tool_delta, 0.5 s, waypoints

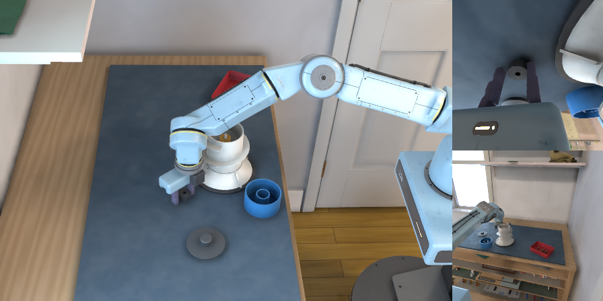R -51 1129 1036, 0 100 0, 75 0 66, 39. Base. Camera 1158, 3 69 72, 100 -4 0

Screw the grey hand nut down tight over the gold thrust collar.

R500500500500500500461 B500500500
